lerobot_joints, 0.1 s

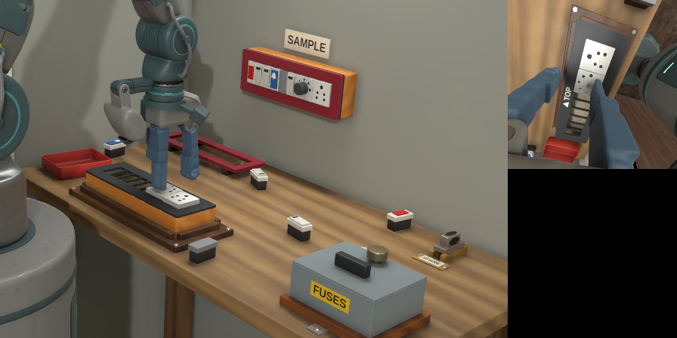R joints -30 17 135 0 28 -83, 350 186 79, 0 0 -100, -92 -39 0, 52. Torso joints 139. Camera -10 -1122 581, 35 88 -33, 93 -35 7
{"j1.pos": -30.1, "j2.pos": 17.3, "j3.pos": 135.0, "j4.pos": 0.3, "j5.pos": 27.7, "j6.pos": -83.3, "grip.pos": 57, "t1.pos": 139.4}

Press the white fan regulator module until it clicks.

{"j1.pos": -30.4, "j2.pos": 19.3, "j3.pos": 134.9, "j4.pos": -0.7, "j5.pos": 25.8, "j6.pos": -82.1, "grip.pos": 57, "t1.pos": 139.3}
